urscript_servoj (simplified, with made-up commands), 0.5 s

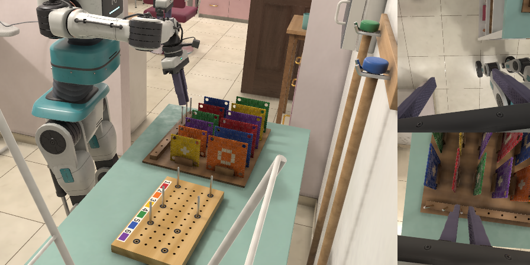R joints 93 19 -103 114 74 -82 107, 410 -42 120, 25 -5 -97, -17 -99 1, 19. L joints 92 98 -75 144 103 -100 47, 241 350 222, 0 0 -100, 0 -100 0, 128. Torso joints 396. Base. Camera 669 -1453 775, -12 87 -48, 98 17 6
right: servoj([1.6273, 0.3295, -1.7931, 1.9850, 1.2866, -1.4390, 1.8653])
right: rq_move(218)
left: servoj([1.6052, 1.7154, -1.3175, 2.5095, 1.8011, -1.7434, 0.8131])
left: rq_move(0)
set_torso([0.396])
set_base([0.000, 0.000, 0.0000])

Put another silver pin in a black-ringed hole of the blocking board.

right: servoj([1.6064, 0.3226, -1.8047, 1.9730, 1.2603, -1.4238, 1.8665])
set_base([0.000, 0.000, -0.0002])
